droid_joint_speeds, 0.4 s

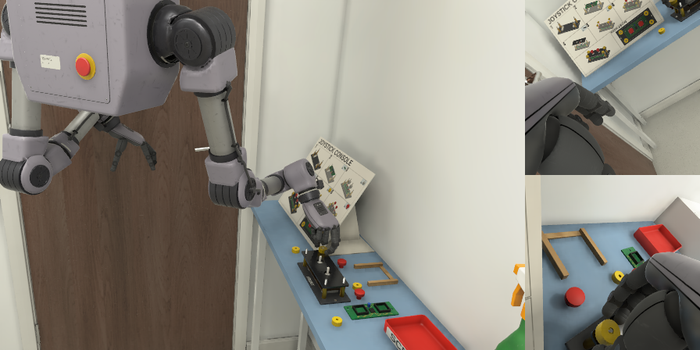R joints 11 4 69 -29 -96 115, 411 -413 866, 0 0 -100, -42 -91 0, 30, tips 15 24 125, 22 69 126, 5 70 126, -11 40 66, -27 38 59. L joints -17 -2 139 25 -94 -39, 320 190 1019, 0 0 -100, -70 72 0, 96, tips 15 12 123, 26 -105 124, 5 -106 125, -16 -106 122, -40 -102 103. Torso joints 615. Base. Camera -721 -684 1484, 87 37 -34, 41 -91 6

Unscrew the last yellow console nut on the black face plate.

[0.00, 0.00, 0.00, -0.01, 0.01, -0.03, 0.95, 0.000, 0.021, 0.000, -0.003, -0.020, 0.000, 0.000, -0.016, 0.000, 0.000, 0.000, 0.000, 0.000, 0.000, 0.000, 0.00, 0.00, 0.00, 0.00, 0.00, 0.00, 0.00, 0.000, 0.000, 0.000, 0.000, 0.000, 0.000, 0.000, 0.000, 0.000, 0.000, 0.000, 0.000, 0.000, 0.000, 0.000, 0.000, 0.000, 0.000, 0.000]
